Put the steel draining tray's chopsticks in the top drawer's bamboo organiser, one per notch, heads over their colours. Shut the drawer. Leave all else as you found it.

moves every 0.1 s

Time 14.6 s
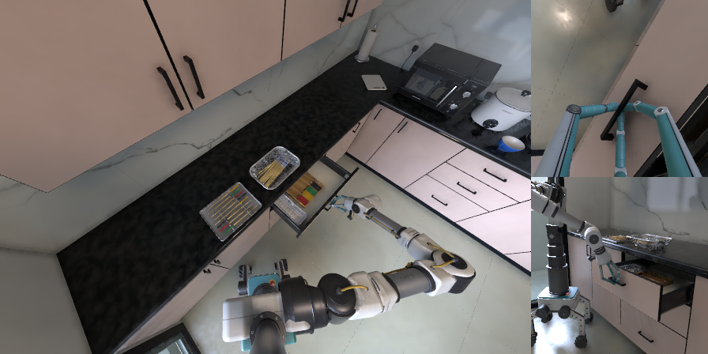C560 R607771353470590532437456564001t500493698i504505698m496505698e639655252

R538498458497500497500t500507498i491493496m509493496
R538498458496500497500t500506498i492493496m508493496e504493471
R537498459496500497500m507493497e503495472
R535498461t500505498i494494497m507494497
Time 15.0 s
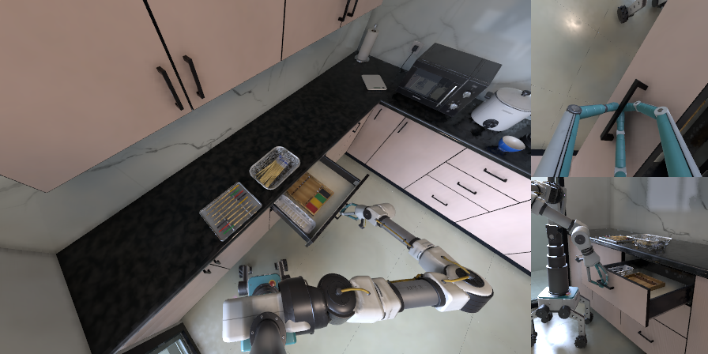C560 R620771339473592529436460565001t500493698i504505698m496505698e641652241

R531498465497500498500m506494497
R526498470498500498500t500504499i495495498m505495498
R520499476498500498500
R515499481498500498500
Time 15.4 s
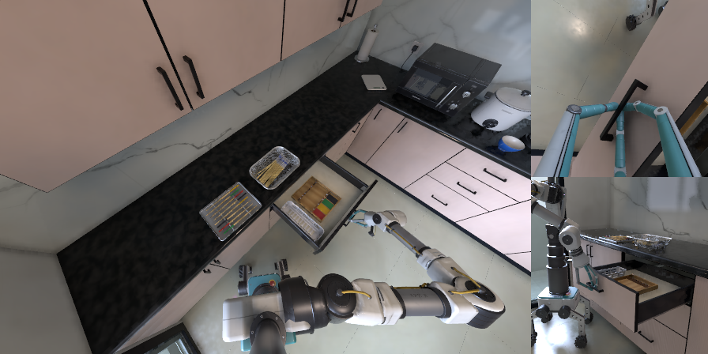C560 R630771329474593527435463566001t500492699i504504698m495504698e640650233

R509499488i496496498m504496498
Rt500502499i498497499m503497499
Ri499497499m502498499
Rt500501499i499498499m501498499
hold
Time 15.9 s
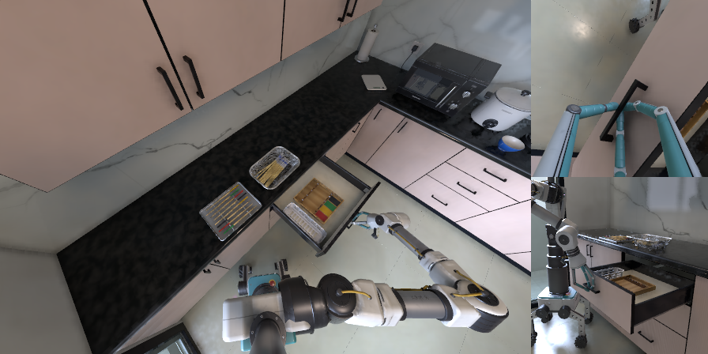C560 R633771327475593526434464567002t500492699i505505698m494505699e640650232

Rm502497499
Rt500498500i502499500m499499500
Rt500492501i508503501m492503501
Rt500489501i512505501m488506501
Rt500491501i511505501m489505501
Rm495503500
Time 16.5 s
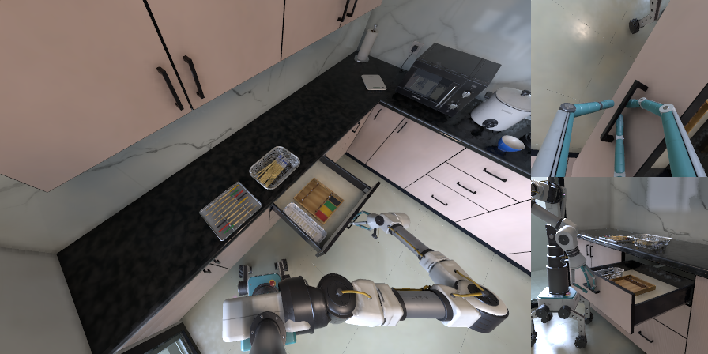C560 R633771326476594526434465567026t500480700i516509700m483510700e640650232

Ri502501500
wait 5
R498498500
hold
hold
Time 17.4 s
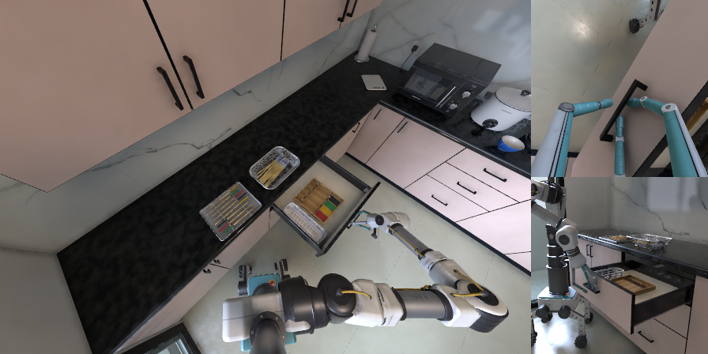C560 R632771327476593526434465567029t500479700i518510700m482510699e640650232

hold
R502489496
R504478494
R507463491
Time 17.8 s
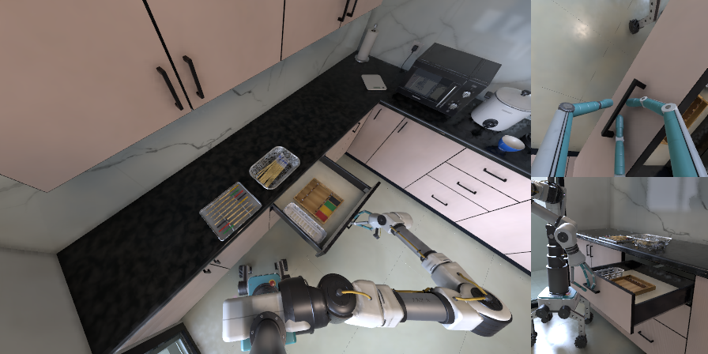C560 R633767326476593526434464567029t500479700i518510700m482510699e640649230

R506452491
R503442495e497496475
R498435499499500499500e497497479
R494431504498500499500e498498486
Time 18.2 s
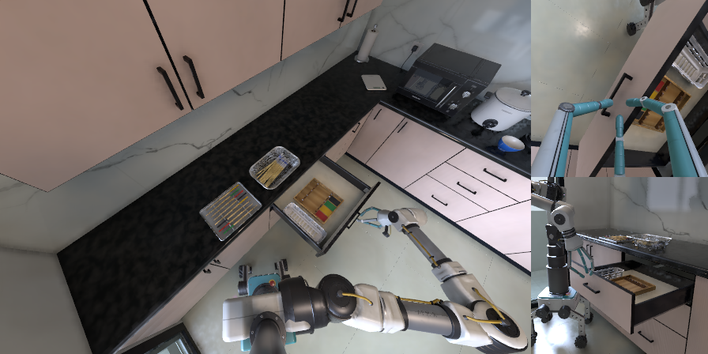C560 R634747325476594526434465567029t500479700i518510700m482510699e639646221

R492430505497500498500e499499493
R489431507497500498500
R486433508497500498500
R478436511498500498500
